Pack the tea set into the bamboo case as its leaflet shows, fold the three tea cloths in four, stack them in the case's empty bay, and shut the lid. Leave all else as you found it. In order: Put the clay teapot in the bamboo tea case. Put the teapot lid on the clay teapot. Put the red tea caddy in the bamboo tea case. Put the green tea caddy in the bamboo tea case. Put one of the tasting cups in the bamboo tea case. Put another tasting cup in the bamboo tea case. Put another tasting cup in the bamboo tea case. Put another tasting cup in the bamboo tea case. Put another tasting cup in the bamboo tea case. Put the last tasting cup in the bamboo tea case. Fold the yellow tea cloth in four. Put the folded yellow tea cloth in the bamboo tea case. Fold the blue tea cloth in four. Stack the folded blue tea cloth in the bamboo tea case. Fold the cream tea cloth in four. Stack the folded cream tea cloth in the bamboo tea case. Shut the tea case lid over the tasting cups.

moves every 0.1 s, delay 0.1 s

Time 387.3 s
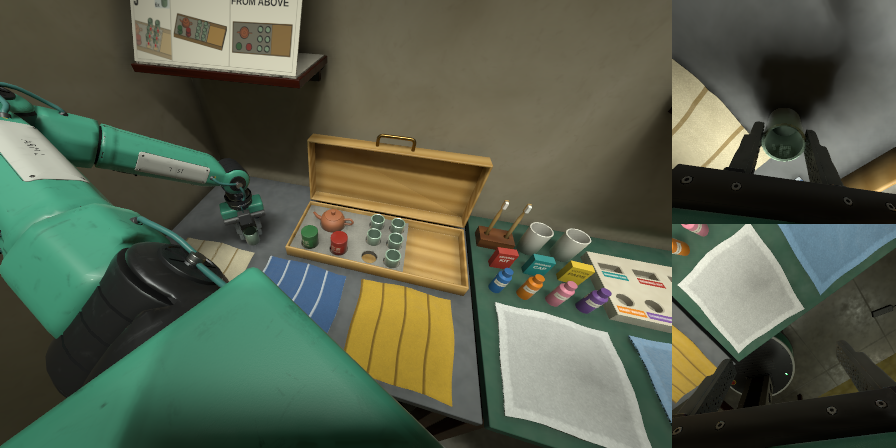C546 R633582265500600500574500433110e646541174 L434647386500600500592500539043e378537336 E543546

hold
hold
hold
L500493499e497500496
L501484499
L501473499
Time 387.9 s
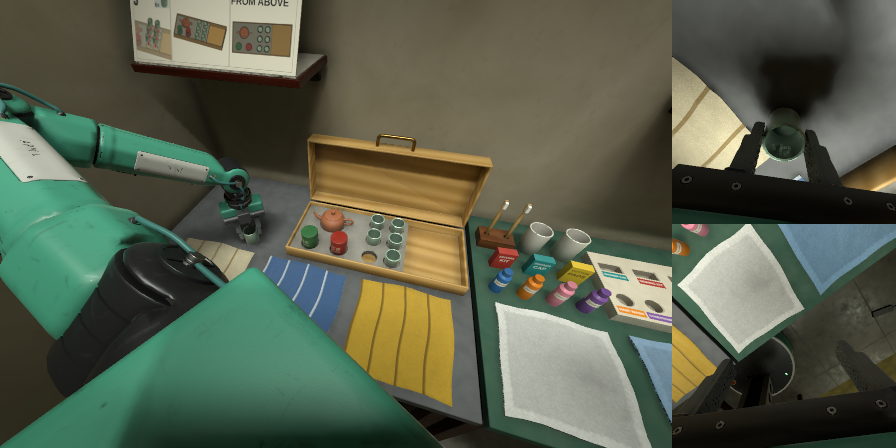C546 R633582265500600500574500433110e646541174 L434646386500600500592500539042e378537335 E543546

L502466498
L509466497500501500500
L518471494500502500500
L530478490500503500500
L538484488500503500500
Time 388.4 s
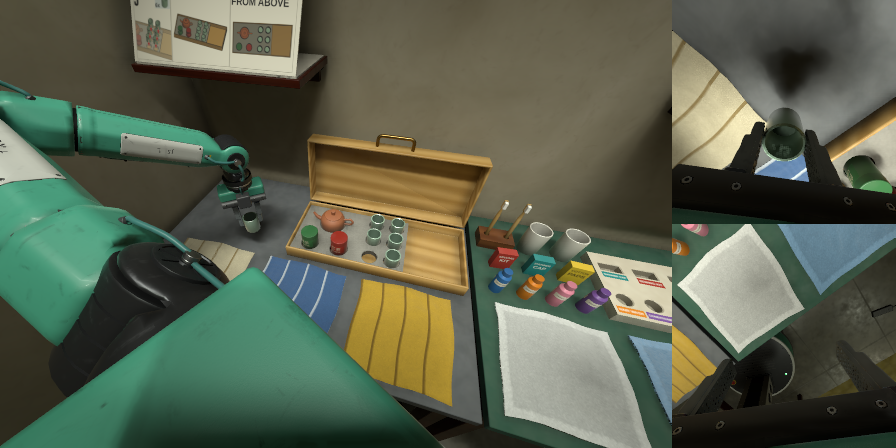C546 R633582265500600500574500433110e646541174 L439630384500600500593500538042e376533331 E543546

L543487486500504500500
L543488486500504500500
L544491487500504500500
L545495488500504500500
L546498488500505499500
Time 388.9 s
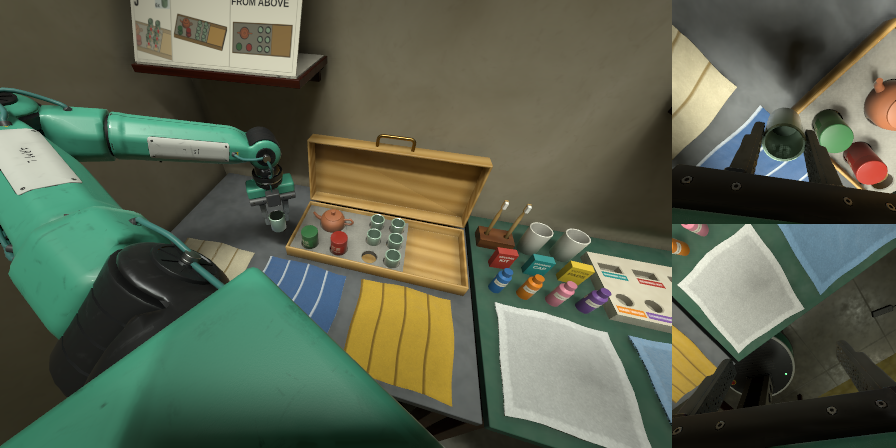C546 R633582265500600500574500433110e646541174 L462623378499600500595501531042e380542339 E543546

L546499488500505499500
L545500488500505500500
L546500488500505500500
L546499489500505500500
L546499489501505500500e540540524
